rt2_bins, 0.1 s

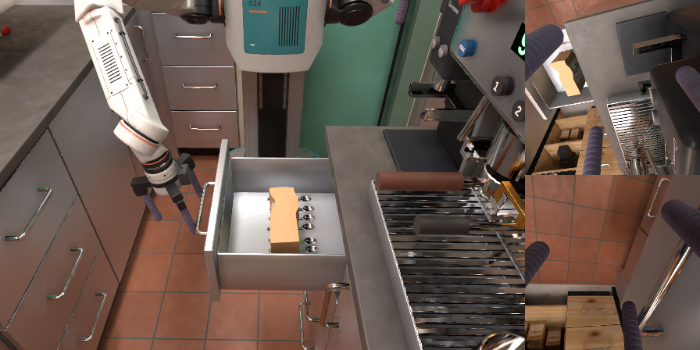R 680 -216 75, 0 21 -98, -87 48 10, 115. L 537 251 504, 0 0 -100, 0 100 0, 116. Camera 1295 -15 749, -75 -2 -67, -2 100 0

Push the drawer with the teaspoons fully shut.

0 128 142 128 128 128 128 0 128 128 128 128 128 128 0
